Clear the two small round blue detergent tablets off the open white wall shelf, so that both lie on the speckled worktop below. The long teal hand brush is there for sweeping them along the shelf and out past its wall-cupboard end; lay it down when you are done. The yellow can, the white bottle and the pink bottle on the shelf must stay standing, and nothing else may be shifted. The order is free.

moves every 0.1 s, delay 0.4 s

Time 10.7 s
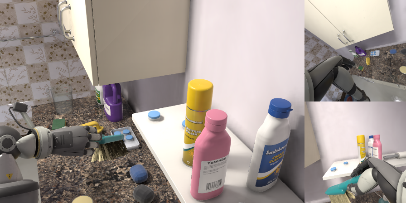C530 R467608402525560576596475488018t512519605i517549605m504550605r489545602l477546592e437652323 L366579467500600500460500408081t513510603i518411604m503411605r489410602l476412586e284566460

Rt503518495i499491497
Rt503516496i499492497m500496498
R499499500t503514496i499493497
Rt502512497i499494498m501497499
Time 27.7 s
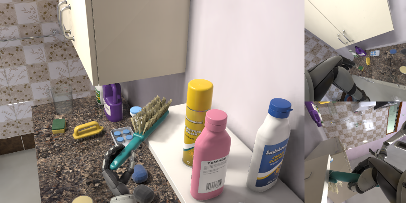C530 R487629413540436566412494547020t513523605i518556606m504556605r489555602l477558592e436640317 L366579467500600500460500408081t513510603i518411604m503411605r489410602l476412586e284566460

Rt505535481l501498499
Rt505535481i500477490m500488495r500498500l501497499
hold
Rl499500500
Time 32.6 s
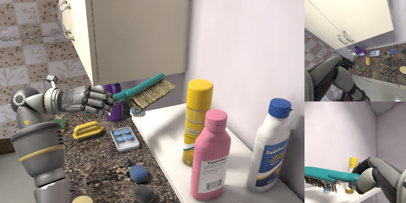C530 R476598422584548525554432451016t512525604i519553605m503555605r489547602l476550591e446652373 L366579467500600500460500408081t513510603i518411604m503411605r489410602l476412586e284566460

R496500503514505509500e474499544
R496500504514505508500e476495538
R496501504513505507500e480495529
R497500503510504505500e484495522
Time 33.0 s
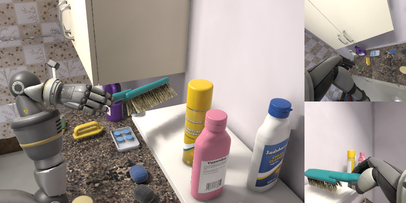C530 R474598424577557530560454435016t513525604i519553605m503554605r489547602l476550591e437657396 L366579467500600500460500408081t513510603i518411604m503411605r489410602l476412586e284566460

R498500502507503503500t504527489
R499500501505502501500e492499509
R499500500
hold
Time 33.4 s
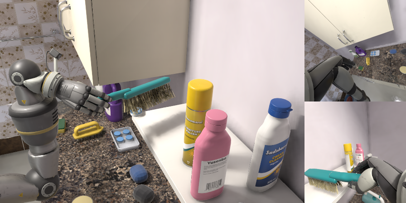C530 R472598425571560537560476424016t513525604i519554606m503554605r489547602l477550591e427656412 L366579467500600500460500408081t513510603i518411604m503411605r489410602l476412586e284566460

hold
Rt503526489m501493497
R498504501500501500500e495504503
R495513503501504502500e485509509
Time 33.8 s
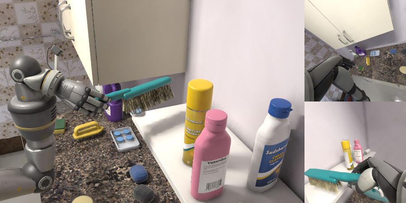C530 R472598426570560539558484420016t513525604i519554606m503554605r489547602l477550591e423655417 L366579467500600500460500408081t513510603i518411604m503411605r489410602l476412586e284566460

R491522506501506504500e476514514
R489528507501508505500t504528488i498484494m500492497e471517515
R489524510501507504500e476514511
R489514514501504502500e480507510
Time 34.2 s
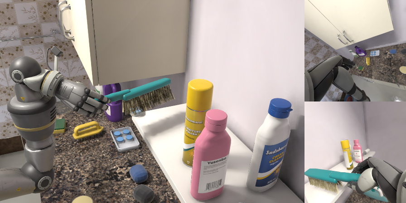C530 R471600426570561538557484420016t513525604i519554606m503555605r489547602l477550591e422655417 L366579467500600500460500408081t513510603i518411604m503411605r489410602l476412586e284566460

R486505521501502501500e476499516
R482501529502501501500e473495519
R481499531e480495514
R485499524501500500500t503526489l500499500
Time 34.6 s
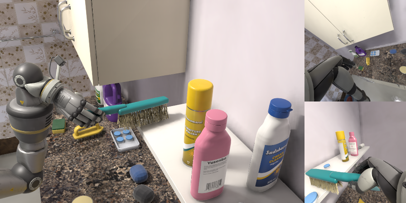C530 R467610430569565532550489414016t513526604i517554606m502555605r489547602l477550591e412662423 L366579467500600500460500408081t513510603i518411604m503411605r489410602l476412586e284566460

R492500513
R497499505
R499499501
hold
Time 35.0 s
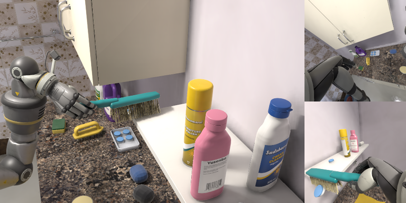C530 R460611441568566532549491413016t514526604i517555606m502555605r489547602l477550591e402660429 L366579467500600500460500408081t513510603i518411604m503411605r489410602l476412586e284566460

hold
hold
hold
Rt502526489i500483493
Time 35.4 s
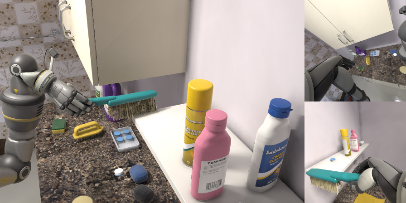C530 R458611444568566532549491413016t513526604i517554606m502555605r489547602l477549591e400660431 L366579467500600500460500408081t513510603i518411604m503411605r489410602l476412586e284566460

hold
hold
Rt502527488i499482493
Rt503528487m502491497r501499500
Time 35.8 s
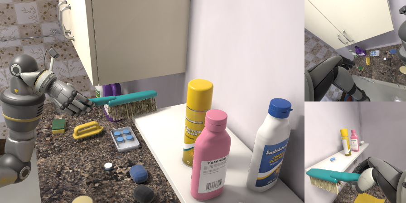C530 R459611444568566532549491413016t513526604i517554606m502555605r489547602l477549591e400660431 L366579467500600500460500408081t513510603i518411604m503411605r489410602l476412586e284566460

R504496496500500498500
R509491491500501497500t503529487i500481493
R517490483499503496500
R523491478498504496500r500501500
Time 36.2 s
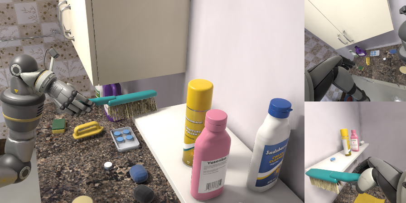C530 R459611444568566532549491413016t513526604i517554605m502555605r489547602l477549591e400660431 L366579467500600500460500408081t513510603i518411604m503411605r489410602l476412586e284566460

R529492472498506495500t503528487i498483493
R533491468497506495500t503527488
R535493467496506495500t503526489m500492497r500499500
R535494468496506495500
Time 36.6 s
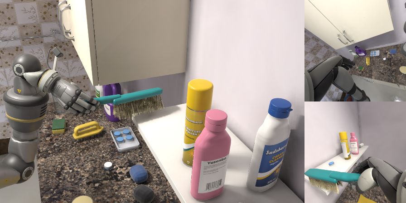C530 R464608438571564529546488412016t513526604i519554606m504555605r490546602l477549591e403659429 L366579467500600500460500408081t513510603i518411604m503411605r489410602l476412586e284566460

R533499471496506496500e513500490
R530503476496505498500
R525508485497503499500t503527488i501482493m500491496r499501500
R520512491497501500500
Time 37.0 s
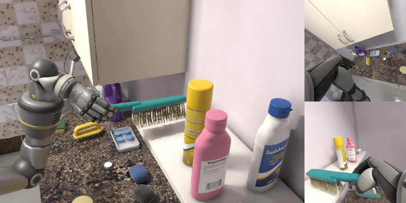C530 R479605425577561519538481409016t512526604i516554605m504555605r490547602l477549591e413658424 L366579467500600500460500408081t513510603i518411604m503411605r489410602l476412586e284566460

R512511500498500501500
R504508508499500501500
R496503519
R491500527
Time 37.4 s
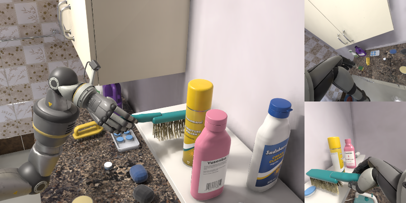C530 R491607416579561511532475409016t512526604i517554605m503555605r490547601l477549591e418659419 L366579467500600500460500408081t513510603i518411604m503411605r489410602l476412586e284566460

R487499534
R485499540501499499500e491493511
R485499542504499500500e491489512
R485499540508498502500
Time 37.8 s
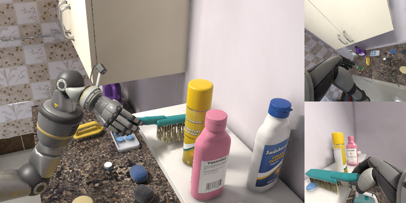C530 R492610421577563510533474409016t512526604i518554605m503555605r489547602l477549591e418660419 L366579467500600500460500408081t513510603i518411604m503411605r489410602l476412586e284566460

R486499537512497504500
R487499533515497505500
R490499524513498504500
R493499516508499502500
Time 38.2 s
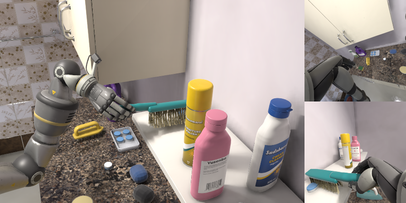C530 R486610438577563513533478408016t512526604i518554605m502555605r489547602l477549591e414656424 L366579467500600500460500408081t513510603i518411604m503411605r489410602l476412586e284566460

R497499508504499501500
hold
hold
hold
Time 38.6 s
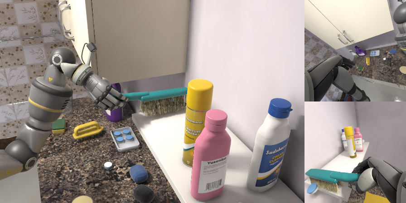C530 R481610451572564527538497407016t512526604i518554605m502555605r489547602l477549591e407649431 L366579467500600500460500408081t513510603i518411604m503411605r489410602l476412586e284566460

R499500500
hold
hold
Rt504526488m501492497l499500500
